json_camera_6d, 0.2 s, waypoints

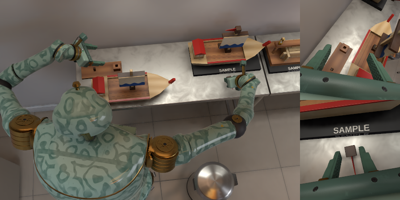R 410 -107 1605, -16 -16 97, 97 -23 12, 39. L -236 -202 1431, 62 -3 78, 43 85 -31, 80. Base. Camera 2342, 2 -36 -93
{"right": {"position": [0.410, -0.107, 1.605], "rotation": [-0.206, -0.960, -0.188, 0.966, -0.231, 0.119], "gripper": 0.039}, "left": {"position": [-0.236, -0.202, 1.431], "rotation": [0.655, -0.530, -0.538, 0.429, 0.847, -0.313], "gripper": 0.080}, "base": [0.000, 0.000, 0.000]}

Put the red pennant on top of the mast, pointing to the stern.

{"right": {"position": [0.407, -0.108, 1.629], "rotation": [-0.205, -0.960, -0.189, 0.967, -0.228, 0.111], "gripper": 0.032}, "left": {"position": [-0.236, -0.202, 1.431], "rotation": [0.657, -0.526, -0.540, 0.423, 0.850, -0.313], "gripper": 0.080}, "base": [0.000, 0.000, 0.001]}
